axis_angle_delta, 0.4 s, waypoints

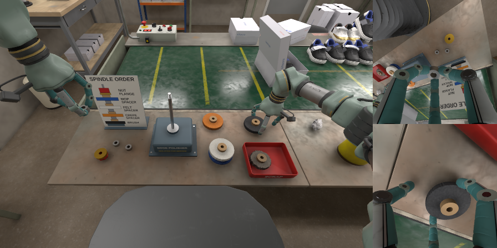R 590 -357 805, 0 0 -100, 0 100 0, 98, tips 0 -54 147, 53 25 146, -53 25 147. L 430 293 1063, 0 -17 -99, 0 99 -17, 19, tips 0 17 145, 17 -10 145, -14 -8 144. Base. Head 0 50. Camera 103 0 1384, 64 0 -77, 0 -100 0

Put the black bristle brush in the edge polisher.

right position: -0.9 2.1 7.7; rotation: -0.98 -0.17 -0.08 0.5; gripper: 8.4; thumb: 0.0 0.0 0.0; index: -1.4 -0.3 0.0; middle: 1.5 -0.4 0.0
left position: 0.0 0.0 0.0; rotation: 0.83 0.52 0.18 0.2; gripper: 0.5; thumb: 0.1 -0.4 -0.1; index: -2.3 0.8 -1.4; middle: 1.8 0.2 -0.9
base: 0.0 0.0 0.0
head: 0.0 -0.1
